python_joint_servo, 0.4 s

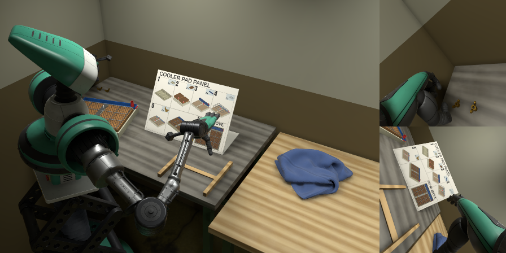R joints 31 64 -15 126 68 -54 -20, 513 -206 1031, 51 -1 -86, 50 82 28, 96, tips 15 -33 109, 21 127 110, 4 128 111, -12 128 107, -30 122 87. L joints 19 41 44 76 4 -73 25, 375 774 898, 7 10 -99, -31 -94 -11, 20, tips 16 -22 106, 17 -72 107, 6 -44 74, -10 -40 66, -22 -39 59. Torso joints 251. Base. Camera -179 -1250 1923, 41 72 -56, 87 -50 -1
right.servo_j([0.539, 1.117, -0.264, 2.195, 1.188, -0.944, -0.357])
right.gripper.move(0.096)
right.move_thumb(0.015, -0.033, 0.109)
right.move_index(0.021, 0.127, 0.110)
right.move_middle(0.004, 0.128, 0.111)
right.move_ring(-0.012, 0.128, 0.107)
right.move_little(-0.030, 0.122, 0.087)
left.servo_j([0.327, 0.720, 0.763, 1.331, 0.072, -1.280, 0.432])
left.gripper.move(0.020)
left.move_thumb(0.016, -0.022, 0.106)
left.move_index(0.017, -0.072, 0.107)
left.move_middle(0.006, -0.044, 0.074)
left.move_ring(-0.010, -0.040, 0.066)
left.move_little(-0.022, -0.039, 0.059)
torso.move(0.251)
base.move(0.000, 0.000, 0.000)

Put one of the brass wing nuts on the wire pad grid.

right.servo_j([0.538, 1.118, -0.264, 2.195, 1.189, -0.943, -0.357])
right.move_thumb(0.015, -0.034, 0.108)
right.move_index(0.021, 0.128, 0.109)
right.move_little(-0.030, 0.123, 0.086)
left.servo_j([0.445, 0.763, 0.679, 1.160, 0.004, -1.342, 0.531])
left.move_thumb(0.016, -0.023, 0.106)
left.move_index(0.016, -0.071, 0.107)
left.move_middle(0.006, -0.043, 0.074)
left.move_little(-0.021, -0.039, 0.060)
